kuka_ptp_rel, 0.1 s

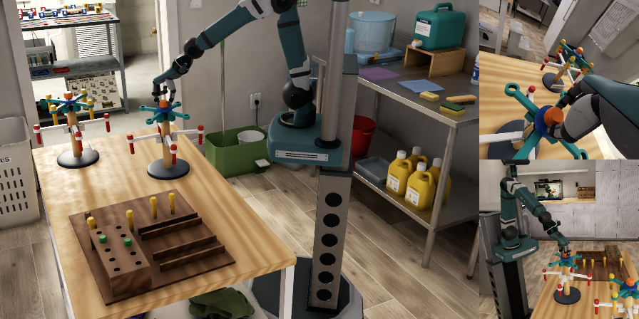R joints -4 5 121 17 12, 554 53 286, 2 13 -99, 99 -10 0, 15, tips 10 26 124, 15 67 125, 7 45 63. Torso joints 668. Base. Camera -41 1785 978, 15 -88 -46, -98 -17 0

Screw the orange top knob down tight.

PTP_REL {A1 0.32, A2 -0.16, A3 0.53, A4 -0.74, A5 3.22}
GRIP(0.1)
